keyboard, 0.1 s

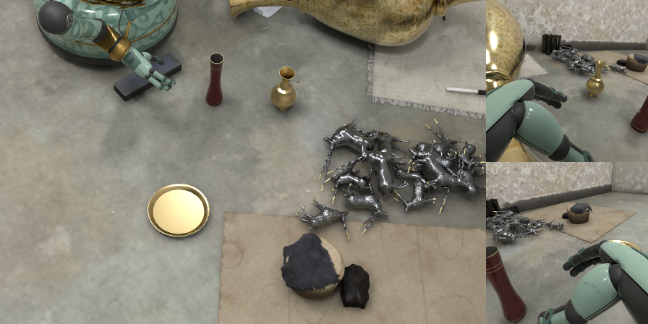R -93 1479 1268, 69 66 30, 39 0 -92, 60, tips 13 4 105, 18 76 106, 3 77 105. L 60 1481 1577, -23 62 -75, -94 5 32, 81, tips 13 10 103, 18 -89 104, 3 -89 105. Camera 1631, 6 83 56, 100 -7 0

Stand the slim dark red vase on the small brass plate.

R> d14 r3 w3 e1 l1 thumb 0 -3 0 index 0 2 0
